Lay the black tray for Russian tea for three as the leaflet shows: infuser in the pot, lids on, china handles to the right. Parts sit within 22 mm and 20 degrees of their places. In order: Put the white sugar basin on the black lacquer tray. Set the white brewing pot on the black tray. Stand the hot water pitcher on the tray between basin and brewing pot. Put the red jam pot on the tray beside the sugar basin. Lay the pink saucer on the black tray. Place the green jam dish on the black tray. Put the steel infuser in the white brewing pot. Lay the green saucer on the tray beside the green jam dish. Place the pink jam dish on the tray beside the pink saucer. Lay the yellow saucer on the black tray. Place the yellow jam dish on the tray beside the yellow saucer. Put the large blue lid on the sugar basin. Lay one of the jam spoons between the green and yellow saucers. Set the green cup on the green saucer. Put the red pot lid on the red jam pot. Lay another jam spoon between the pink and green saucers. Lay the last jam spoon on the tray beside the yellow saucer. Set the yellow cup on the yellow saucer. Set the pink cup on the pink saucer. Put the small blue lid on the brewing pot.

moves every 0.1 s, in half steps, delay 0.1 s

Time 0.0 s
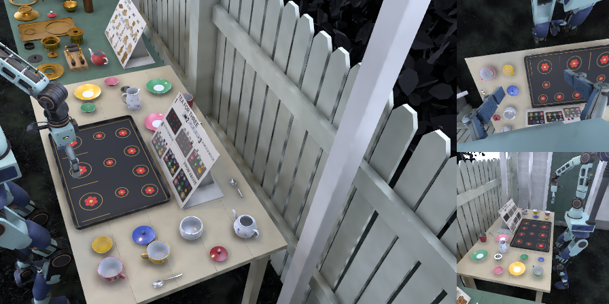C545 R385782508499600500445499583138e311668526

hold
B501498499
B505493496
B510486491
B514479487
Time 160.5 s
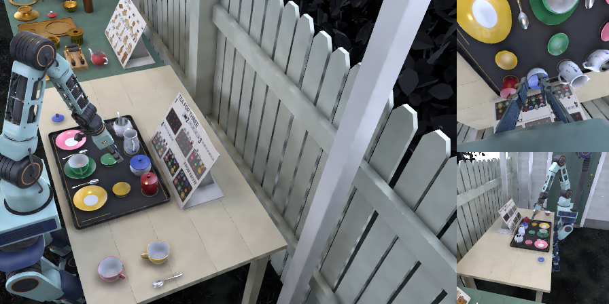C545 R417824555527594520455494589026e379677512

R577498424502500501500e562496441
R571500426502500501500e558500439
R568500428502498501500e554502435
R567500426502500501500
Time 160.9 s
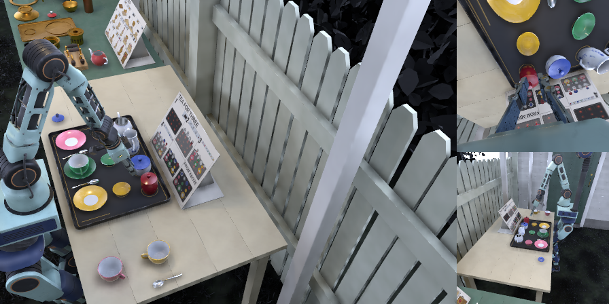C545 R430824541525594522455491589026e389676502

R565502420502500501500
R566502414502500501500
R568500404504500502500
R570500396503500504500
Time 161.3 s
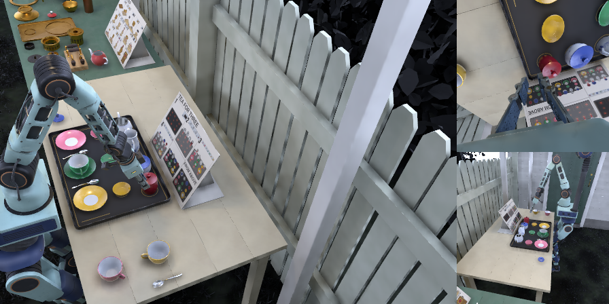C545 R446824521524594524455488588026e401678480

R567504388503500504500
R565506383
R560510376502500501500
R553512375503500504500
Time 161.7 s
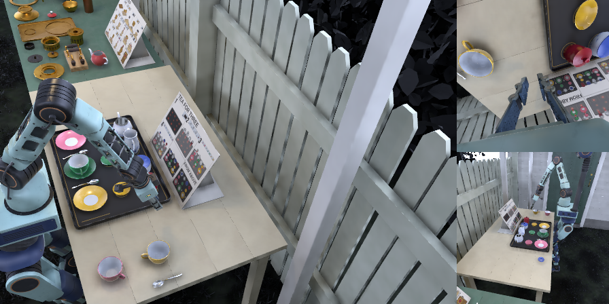C545 R460825496521594527454486588026e405683461

R545518373503500504500
R537522376e511532432
R529530374502500501500e510536434
R523536373e511544430
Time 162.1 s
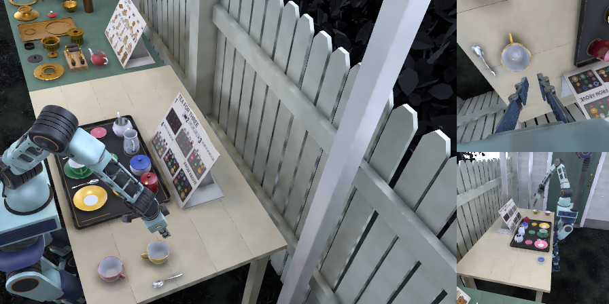C545 R469830469519594529454482587026e408690444

R519544378501500503500e512550428
R514550392501500503500e513556435
R513554413
R512550439500502500500
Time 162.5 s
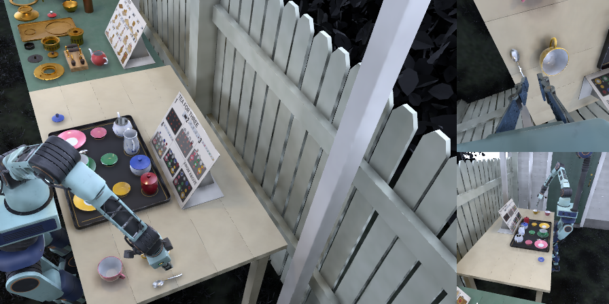C545 R472840446517594531454480587026e410702430

R510538465
R507526481
hold
R503502499
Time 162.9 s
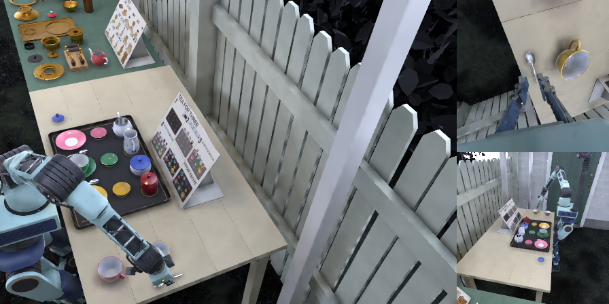C545 R474846440517594531455480587026e413708426

hold
hold
R497504505
R497510512500500500491
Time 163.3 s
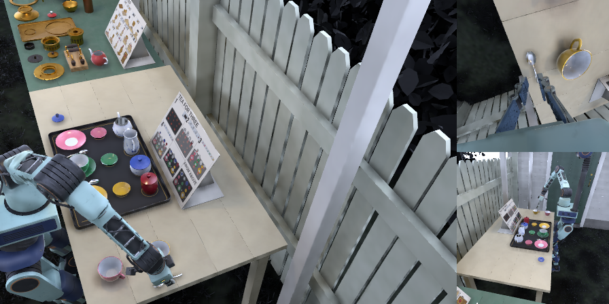C545 R474847441517594530455480587026e413708426

R498524517501500503500
R501534516501502503500
R504534515
R504528511
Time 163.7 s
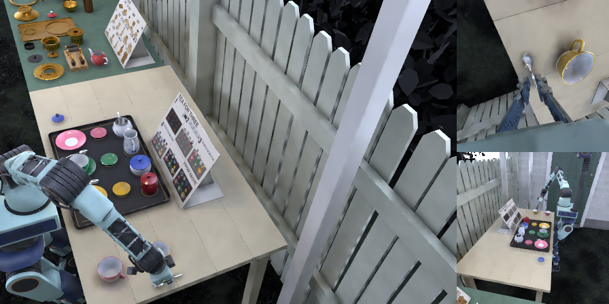C545 R473852444516594531456479587017e415711426

R504520506500500500500
R501512503500500500496
R501506503
hold
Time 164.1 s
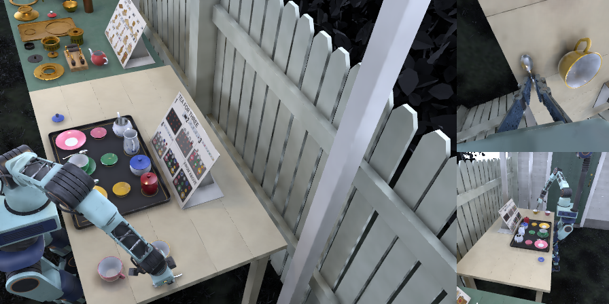C545 R474856445516594531456479587013e418715426

hold
R500500500500500500487
hold
hold
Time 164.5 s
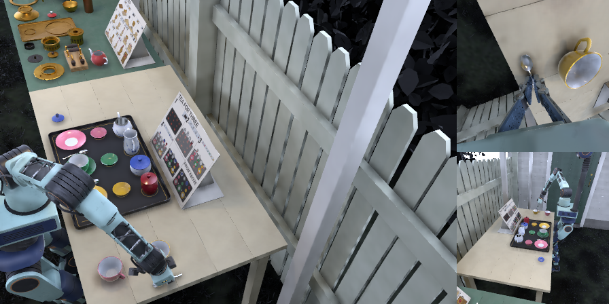C545 R474856445516594531456479587005e418715426

R500502500
hold
hold
R500490500
R500476500500498500500
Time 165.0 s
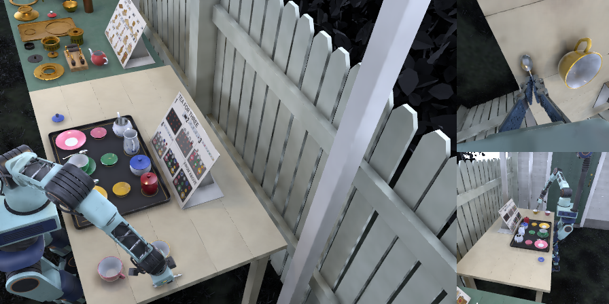C545 R474856445516594531456479587004e417714426

R496452503500486500500
R489434508500472500500
R475422519499456502500
R459424536501442503500
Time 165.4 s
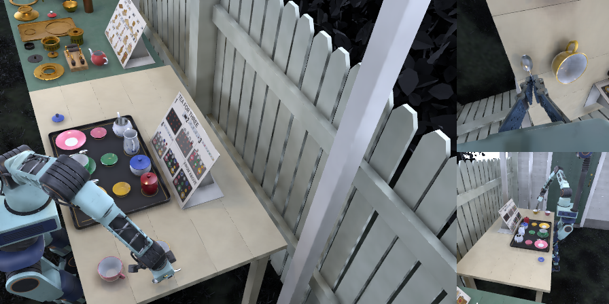C545 R473845447512594533444480580004e413705429

R440436551501428503500
R426454562501420503500
R421470568500414500500
R418482569500412500500
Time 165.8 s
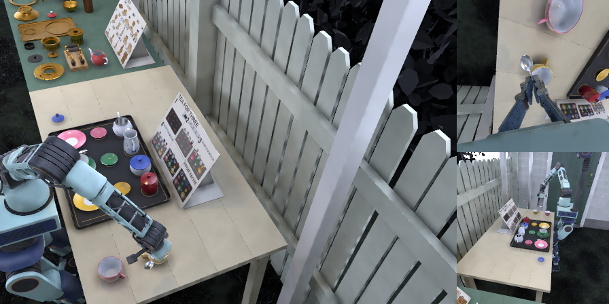C545 R459832458493594534410479539004e409697435

R420492566501412503500
R425496564501414503500
R425500564499414502500
R426500562499414502500
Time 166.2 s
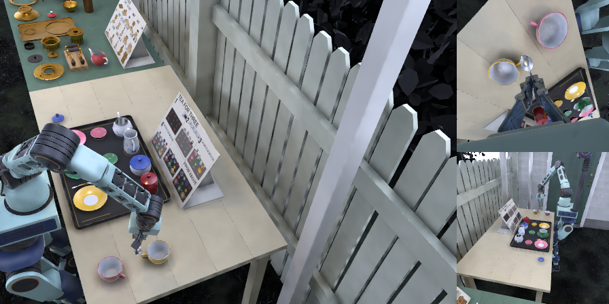C545 R442830472474594523405479476004e410693443

R427500560500414500500
R427500560500414500500
R426502562500416500500
R425506564499416502500
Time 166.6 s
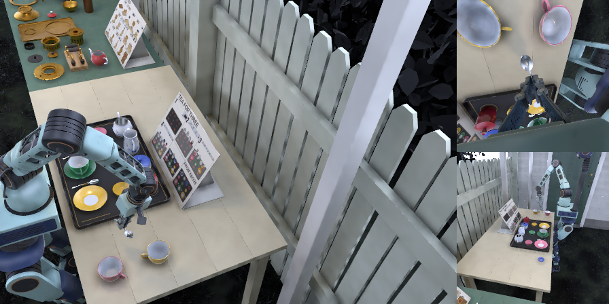C545 R426830485466594502439479424004e413690455

R421512567499414502500
R421520568500416500500
R421534568502418501500
R424546566502424501500
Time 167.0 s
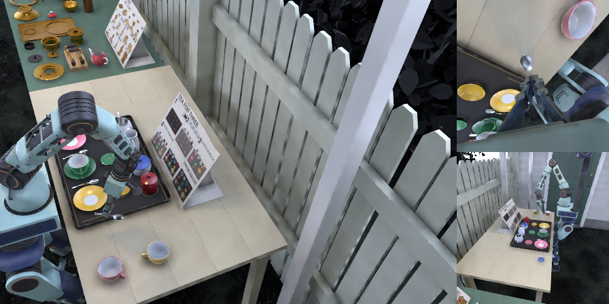C545 R409834499471594480497478402004e420692475

R438554555502438501500
R455554538502454501500
R473542520502470501500
R488528512503484499500
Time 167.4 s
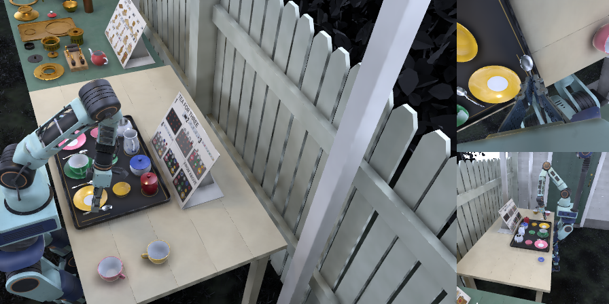C545 R397845509481593470539479410004e426701496

R496512505500494500500
R500502500500498500500
R500500500
hold
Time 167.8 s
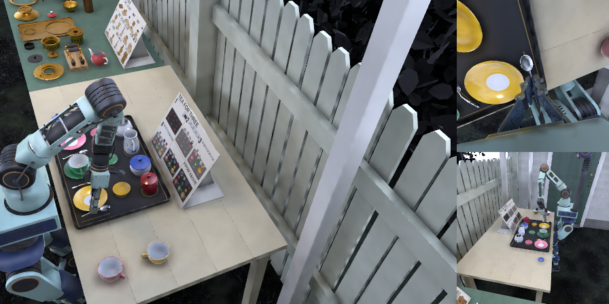C545 R396847509483594469543479412004e427702498

R500502500
R502508496
R502516492499500502500
R502524492
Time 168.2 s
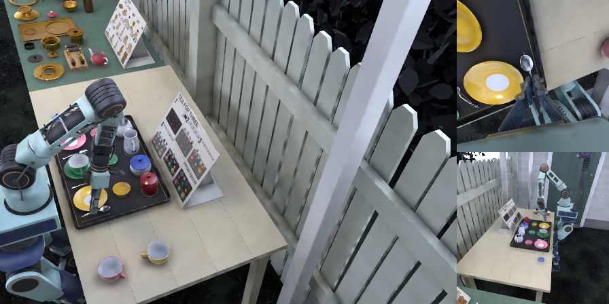C545 R396849509483594469543479412004e428704499

R502528496
R500522500
R500514500500500500510
R500506500500500500509
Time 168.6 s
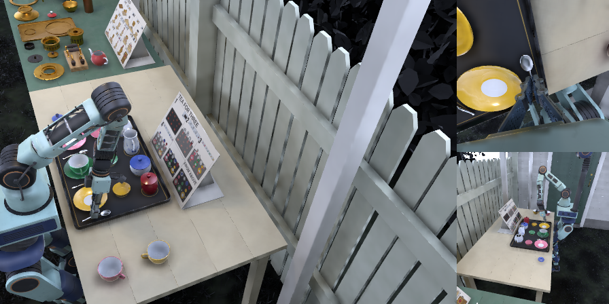C545 R397854508482593469543479412004e430708501

hold
hold
hold
hold
R500490500
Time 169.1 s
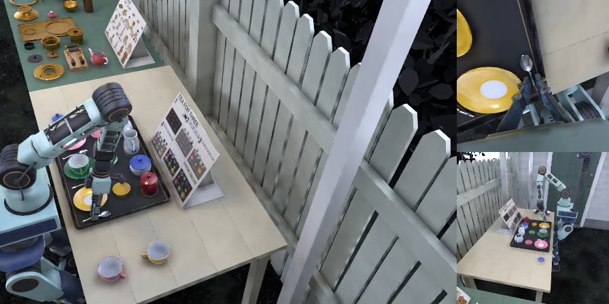C545 R397854508482593469543479412015e430708501

R501476498500502500500
R510464494500508500500
R523456484502516501500
R545456471503534504500
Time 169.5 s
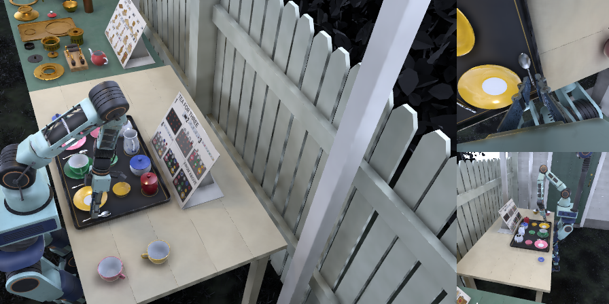C545 R398848507481593470540479411015e427702493

R565462456505554504540
R581468446507572503540
R587472444508582502540
R587476444508586502540
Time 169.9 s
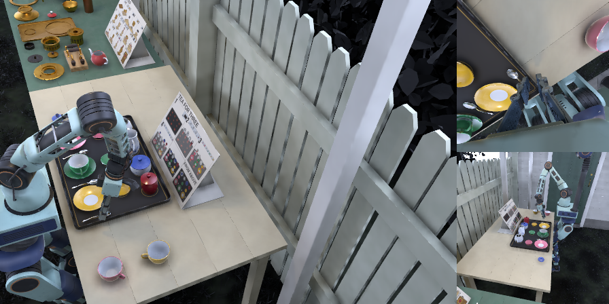C545 R410841500471594482506483402025e425697472

R584480445509588500540
R582484449510588498540
R581488448508588497540
R583494447507588495500
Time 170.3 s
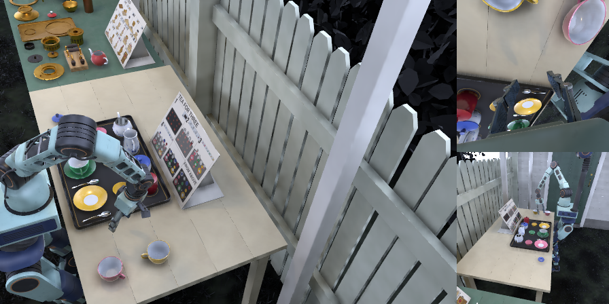C545 R430836487469594513438490422087e415697445

R586498446507586495500
R587504444505584494500
R589508445504580491500
R580512450503566493500
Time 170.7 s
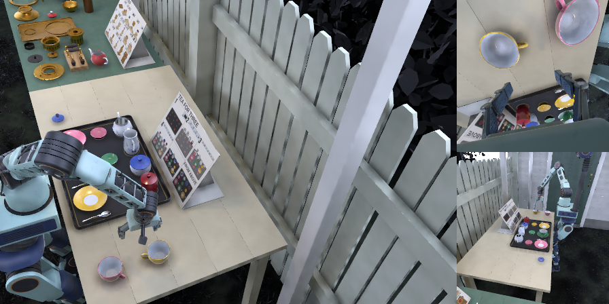C545 R449836475488594532403496476106e410699434

R565512456503550495500
R548510470500532496500
R528506483499518497500
R514502494499508497500
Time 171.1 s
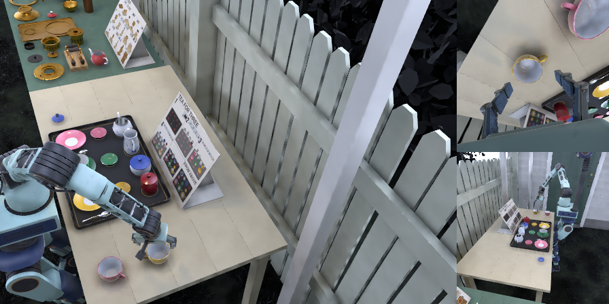C545 R462838467502594535400499509106e410702430

hold
hold
hold
R498506504500502500500
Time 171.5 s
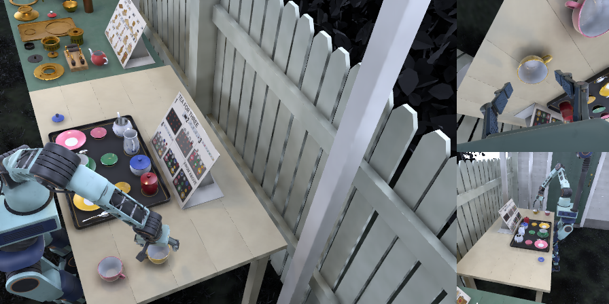C545 R463839467504594535401500511106e410702430

R497516507500506500488
R496530509499512502500
R498538508497516501500
R500538504
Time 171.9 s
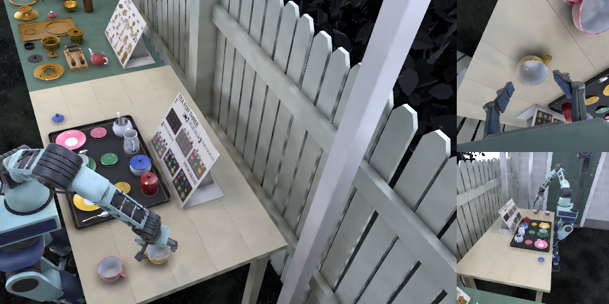C545 R462843468505594534402499517094e413704431

R500532500
R501524498
R500514500
R500506500
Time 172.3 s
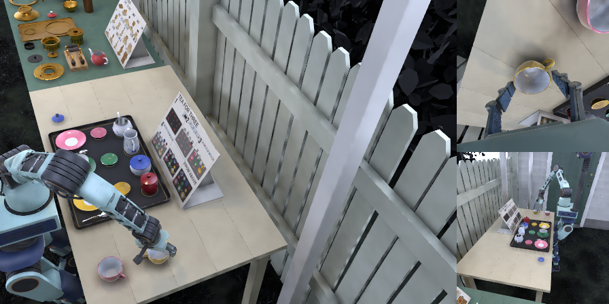C545 R462849468506594533402499520094e416708430

R500502500500502500500
hold
R500500500500500500481
hold
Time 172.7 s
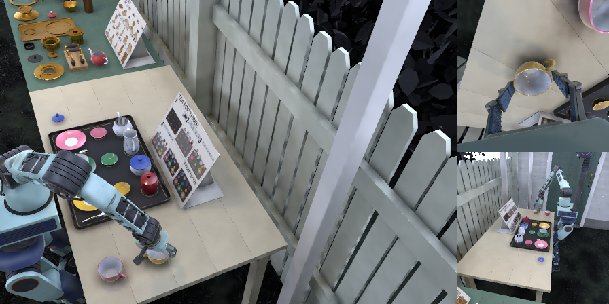C545 R462850468506594533402499521094e416708430

hold
hold
hold
hold
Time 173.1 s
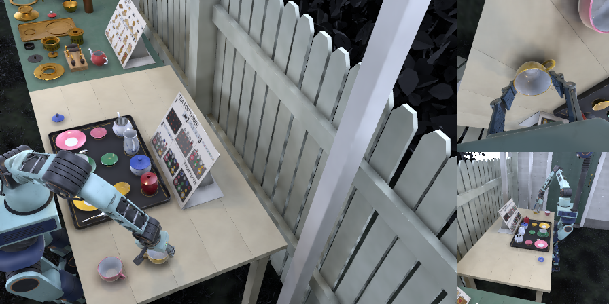C545 R462850468506594533402499520081e416708430

R500502500500500500490
hold
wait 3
R500490500
R496478503
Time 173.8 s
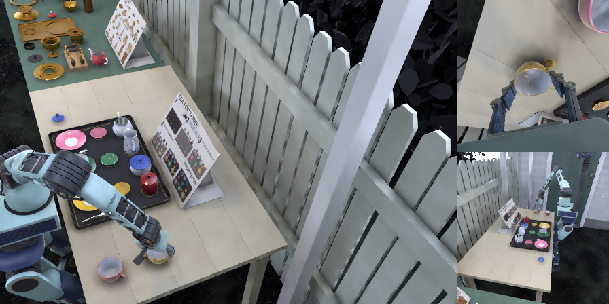C545 R462850468506594533402499520080e416708430

R486462511500492500500
R471454524500484500500
R448452544500470500500
R426456562500456500500
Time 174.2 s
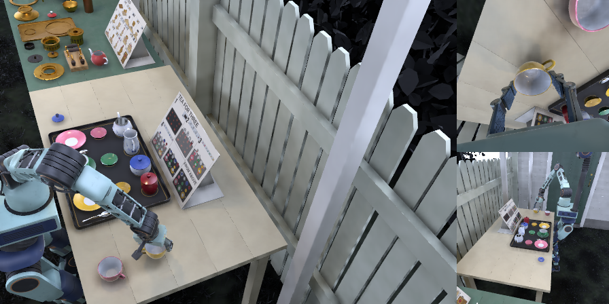C545 R459843471505594533401500515080e412702432

R412462573499444502500
R404468580501436503500
R400478583501428503500
R397486586502424501500
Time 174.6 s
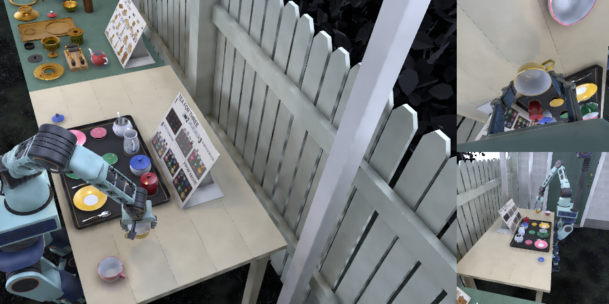C545 R439834488489594532405500469080e408692441

R397494586501424503500
R395500585499424502500
R397508586500424500500
R398514584502428501500
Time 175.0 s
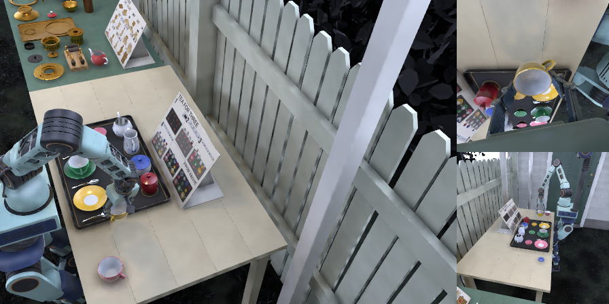C545 R416833506473594520437499422080e414691456

R401520581501434503500
R407524578502442501500
R420522566502456501500
R436518551502468501500
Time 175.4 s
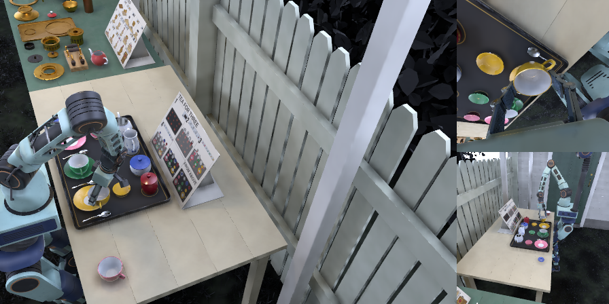C545 R395837523467594506480499402080e422695480

R457512535502480501500
R476506522500490500500
R489502510500496500500
hold
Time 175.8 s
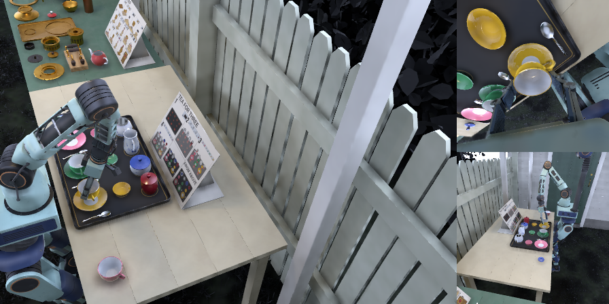C545 R387840529466594501494499400080e423696489

hold
hold
R504508495
R506518492
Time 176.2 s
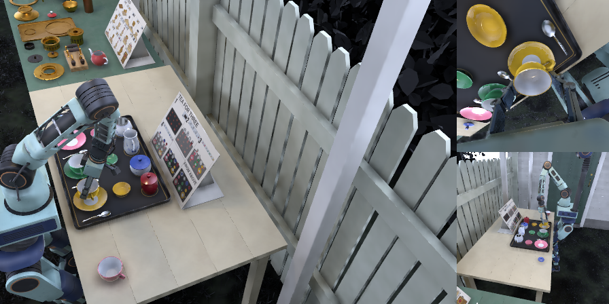C545 R387840529466594502494499400080e424697489

R505526494
R503530499502500501500
R500524500
R500514500500500500515
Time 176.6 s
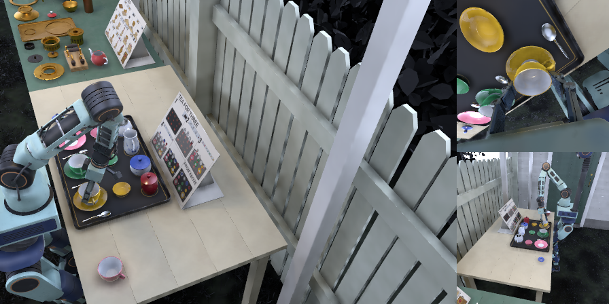C545 R388846528465594502494500400080e427702492

R500506500
hold
hold
hold
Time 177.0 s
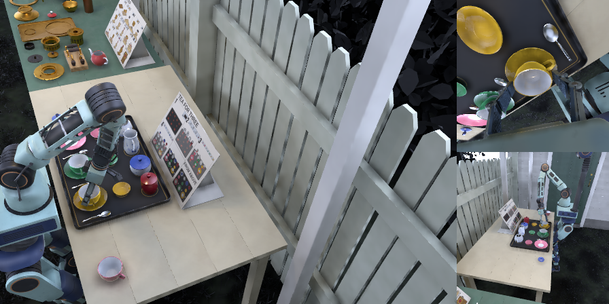C545 R388847529465594502494500400096e428702493

hold
R501490498
R501478498
R504466495
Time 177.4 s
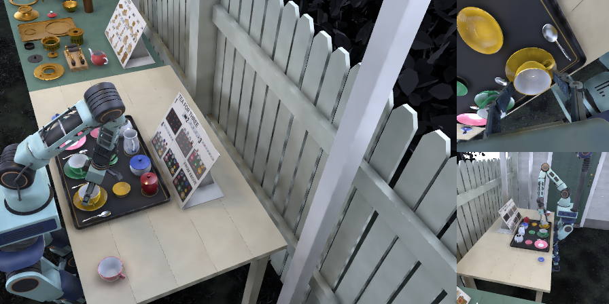C545 R388845528465594502494500400096e426700491

R511462492
R526468479500508500500
R544480464499516497511
R564484446499526497500
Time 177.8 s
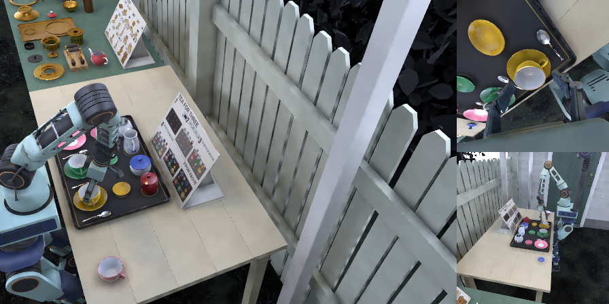C545 R394838524467594504488500401097e423695480

R579486433498536495500
R587488424498546495500
R591492417497552492500
R585494410495554491500
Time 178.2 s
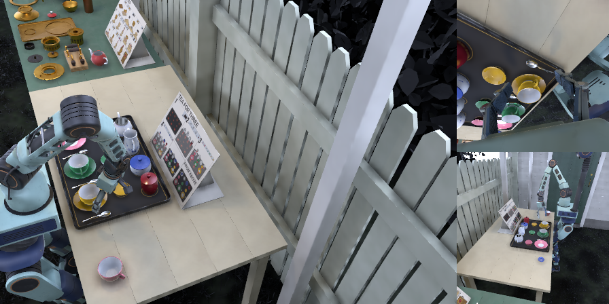C545 R412836508473596513457500410107e416691460

R575496403493556492500
R555500391492558494500
R535502381492560494500
R511506376492558494500
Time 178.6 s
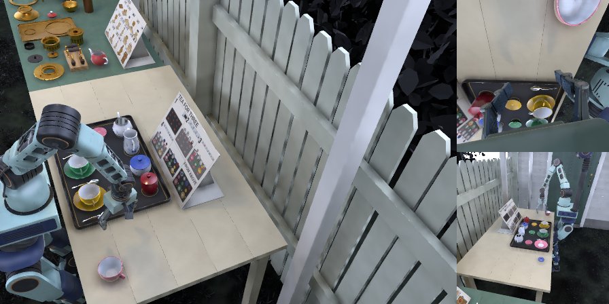C545 R424835485485597518423499437107e406688448

R498508375490556493500
R493510381491548496500
R490510391492542498500
R492510405492534498500
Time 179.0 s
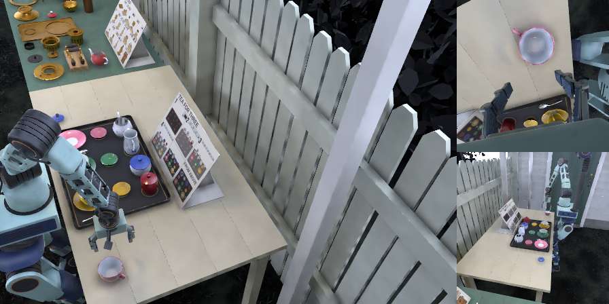C545 R423837463494598517406500467107e398686441

R495508427494522499500
R502506450496514500500
R504504469497508501500
R502502487
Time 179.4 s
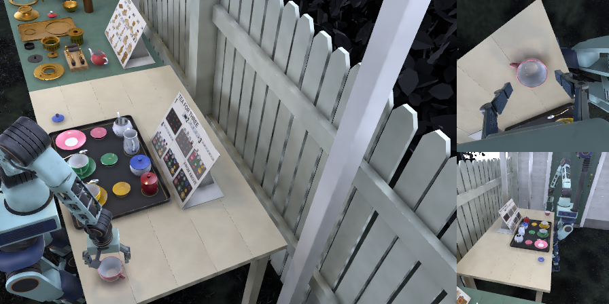C545 R423839448497599515402499483107e394688434

hold
R502500501498500499500
hold
R500500500
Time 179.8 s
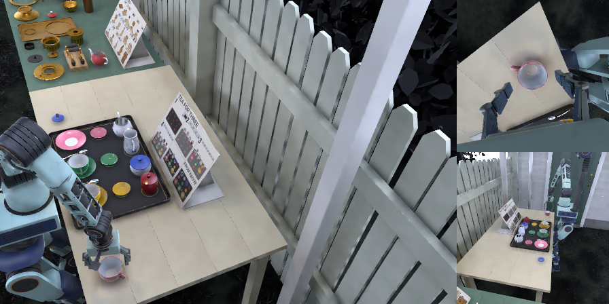C545 R423839448497599514401499483107e394688434

R500502500
R498508504
R498514508500498500487
R498526508500494500500
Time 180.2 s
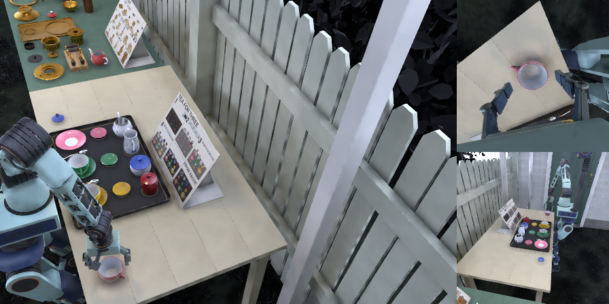C545 R423840448497599514402499482105e396688435

R501538507500494500500
R500540504500496500500
R500530500
R500520500
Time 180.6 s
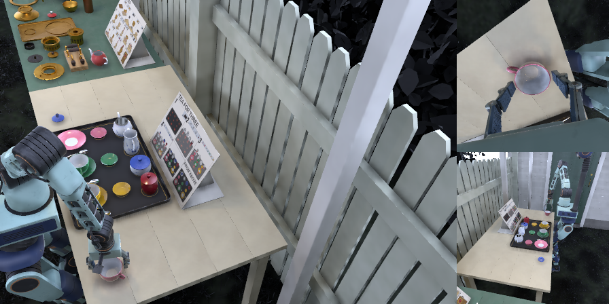C545 R423848449496599514402499479094e403694433

R500512500
R500506500
hold
hold
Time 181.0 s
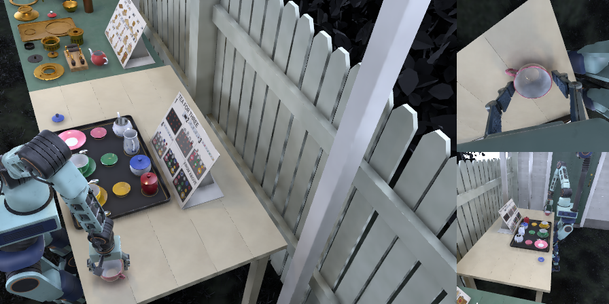C545 R423850449496599514402499479094e405695433

R500500500500500500481
hold
hold
hold
hold
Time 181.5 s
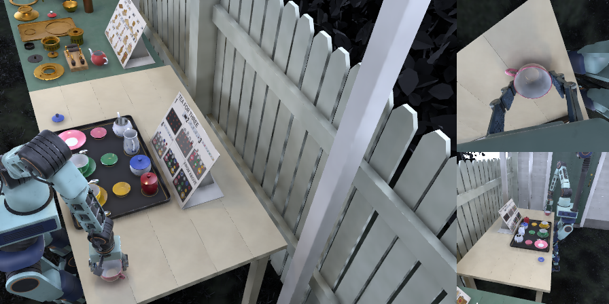C545 R423850449497599514402499479082e405695433

hold
hold
R499500502500500500490
hold
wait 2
